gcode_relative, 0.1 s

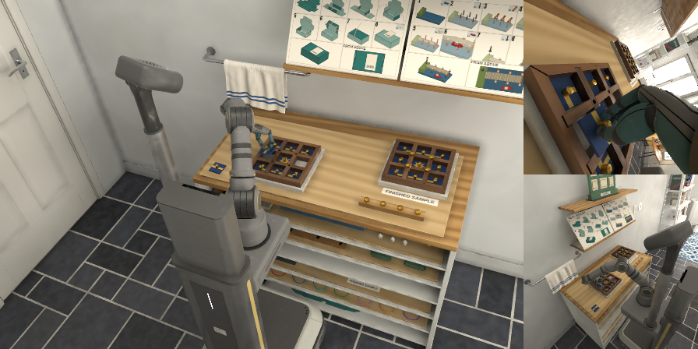R 465 121 85, -17 -18 -97, 28 -95 13, 6, tips 13 29 105, 18 49 105, 3 47 106. Base. Camera -837 -626 1341, 63 38 -68, 43 -90 -11

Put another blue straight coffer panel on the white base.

G91 G1 X-0.3 Y-0.6 Z0.2 A0.0 B0.0 C0.0 S0.0
